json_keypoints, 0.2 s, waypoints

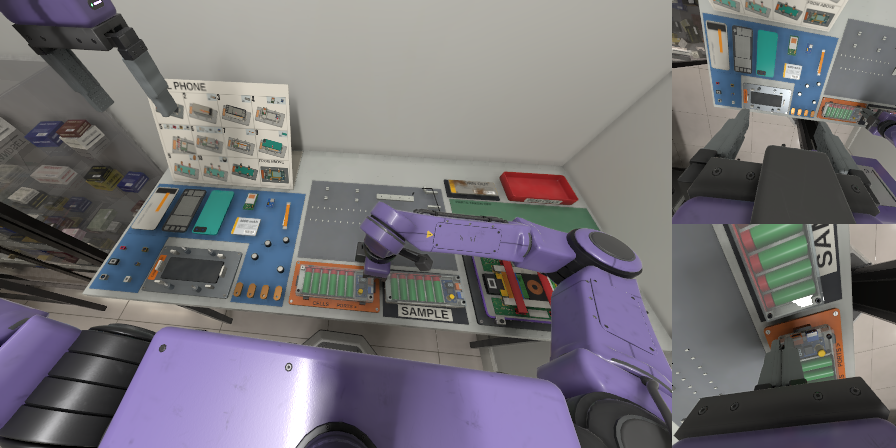R 325 -55 847, 0 0 -100, -100 7 0, 5. L 406 346 1198, 0 0 -100, 0 -100 0, 94. Base. Head 7 58. Camera 119 9 1382, 53 7 -85, 12 -99 0
{"right": {"points": [325.0, -54.9, 967.0, 337.6, -56.3, 847.0, 312.5, -54.6, 846.9]}, "left": {"points": [406.3, 346.2, 1318.5, 406.3, 289.2, 1198.4, 406.3, 403.2, 1198.5]}, "base": [0.0, 0.0, 0.000], "head": [0.124, 1.011]}

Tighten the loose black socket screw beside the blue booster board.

{"right": {"points": [324.3, -55.1, 966.8, 342.0, -56.1, 846.8, 306.8, -54.0, 846.8]}, "left": {"points": [406.2, 346.3, 1318.4, 406.2, 289.4, 1198.4, 406.2, 403.4, 1198.4]}, "base": [0.6, 0.0, 0.000]}
